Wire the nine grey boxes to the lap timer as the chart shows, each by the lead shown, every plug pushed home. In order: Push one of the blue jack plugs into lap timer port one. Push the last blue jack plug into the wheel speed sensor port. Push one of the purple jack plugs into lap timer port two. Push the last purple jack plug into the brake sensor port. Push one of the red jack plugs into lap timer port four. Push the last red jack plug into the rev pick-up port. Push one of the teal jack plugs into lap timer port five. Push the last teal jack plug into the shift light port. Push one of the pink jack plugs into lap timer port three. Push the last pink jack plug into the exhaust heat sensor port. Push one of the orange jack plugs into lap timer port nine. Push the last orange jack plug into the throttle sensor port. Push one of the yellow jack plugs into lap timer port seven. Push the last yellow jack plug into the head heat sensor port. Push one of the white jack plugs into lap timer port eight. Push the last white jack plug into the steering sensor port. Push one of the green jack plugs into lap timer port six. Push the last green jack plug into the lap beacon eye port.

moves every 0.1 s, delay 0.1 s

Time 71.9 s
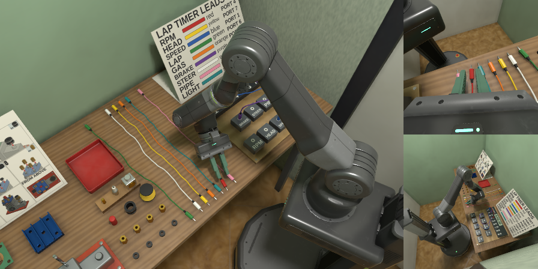C556 R522746373533568434410500456020e529621384

hold
R501507498
R501515496500501500500
R502517495
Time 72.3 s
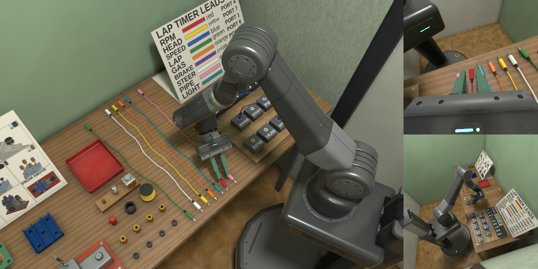C556 R522747373532568434410500456020e529622385

R503515495500501500500
R502511496
R502507497
R501503499
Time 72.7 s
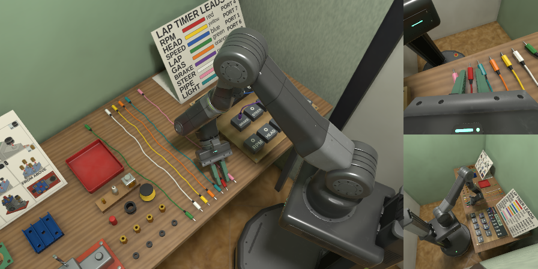C556 R523754371532568433410500457020e525626386

R501501500
hold
hold
R501501500501500500480
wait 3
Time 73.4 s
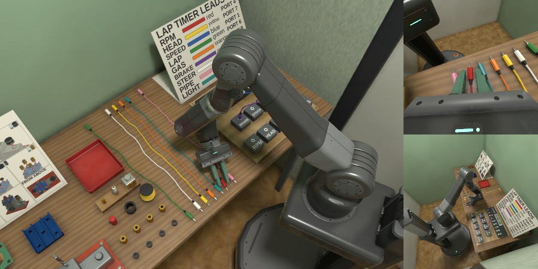C556 R523755371532568434410500457020e524627386

hold
hold
hold
hold
R502490500501500502500
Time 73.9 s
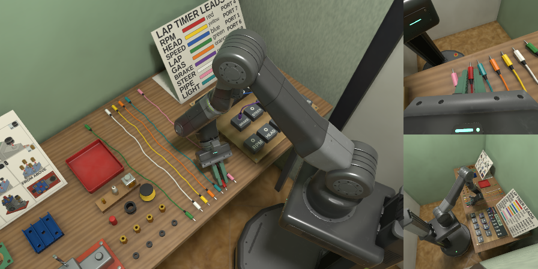C556 R523755371532568434410500457011e524627386

R501478500502500505500
R501465499501499511500
R501457499500497518500
R502455501499494526500
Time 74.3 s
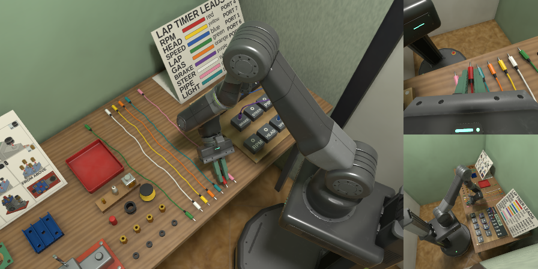C556 R523746371526571435410493456011e532617383

R502456502499492532500
R504460504501492534500
R506463505503492534500
R508466508506492533500
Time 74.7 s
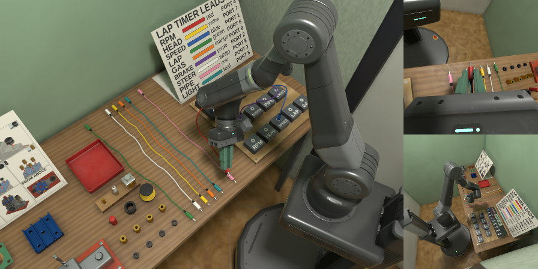C556 R524727372498577436428454448011e556599377

R510469511510493533500
R513472513513495532500
R515476515515496529500
R516480517518497526500
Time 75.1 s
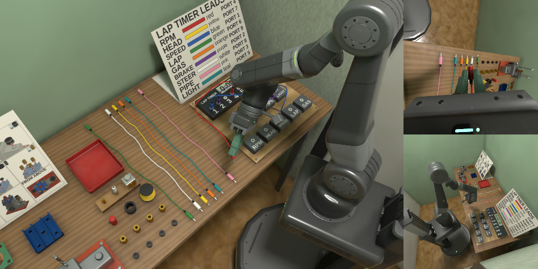C556 R527714376468576443459435436011e580588370

R517483519520499524500
R519487520522500521500
R520490522524500518500
R520493523525501515500
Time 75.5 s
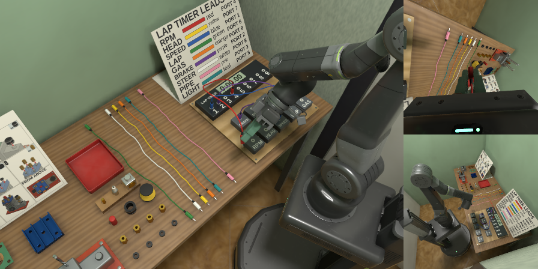C556 R536705385437570466488449415011e597585360

R520496524526502512500
R520501524525503508500
R520506525524503504500
R518515525521501500500
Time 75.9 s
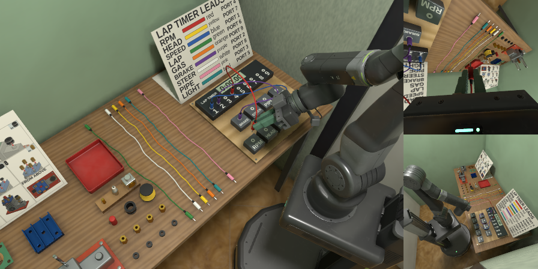C556 R545703396424565495492483402011e603584353

R515525523517498497500
R509537520512494494500
R504545515507492493500
R499547509500493494500
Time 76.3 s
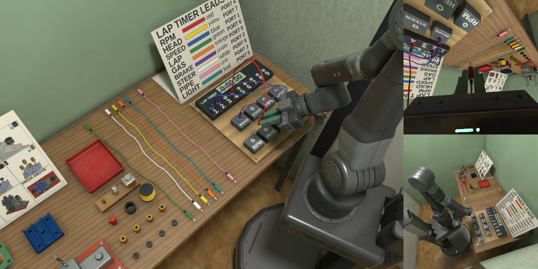C556 R551712405425565510494508400011e599586370

R497543504494495495500
R497534502492498496500
R498524501493499498500
R499512500
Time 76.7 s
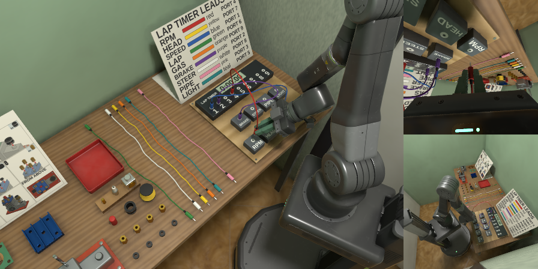C556 R551733409430572500504503400011e591597400

hold
hold
hold
R500500499
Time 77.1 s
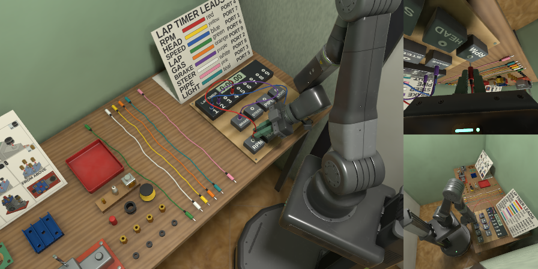C556 R551736409431572497504500400011e590600405

R500503499
R500505499
R500505499
R500505499
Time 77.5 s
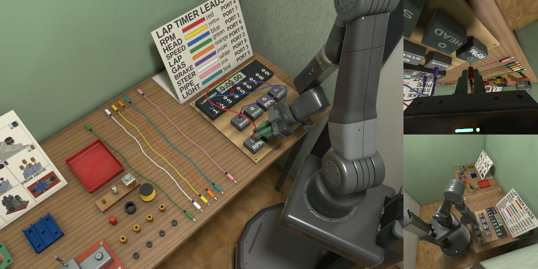C556 R551737409431572497504500400011e590601407

R500505499
R500505499
R500505499
R500505499
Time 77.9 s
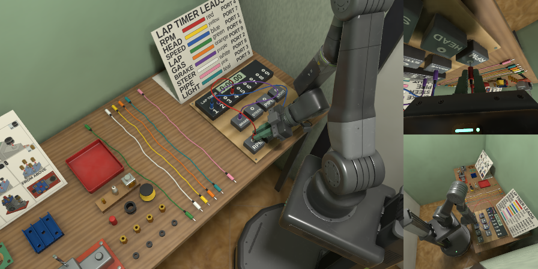C556 R551740409431572497504500400011e589603411

R500505499
R500506499
R500507499
R500507499
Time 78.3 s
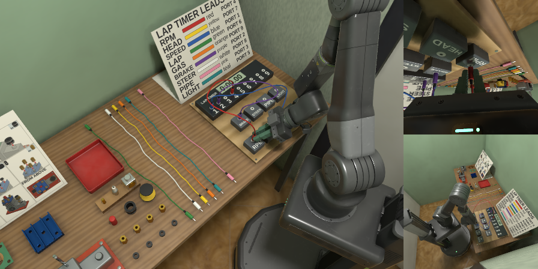C556 R551742409430572497504500400011e589605414

R500508499
R500506499500500498500
R500500499500500500500
hold
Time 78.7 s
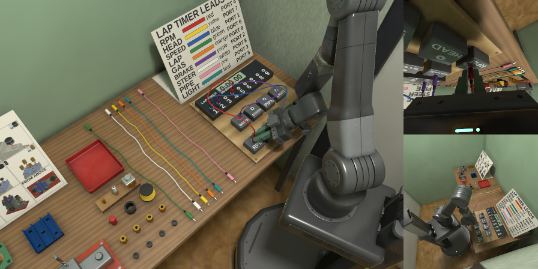C556 R551743409430571497504500400011e589607417

hold
hold
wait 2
R500500499500500499515
R500500499500500499509
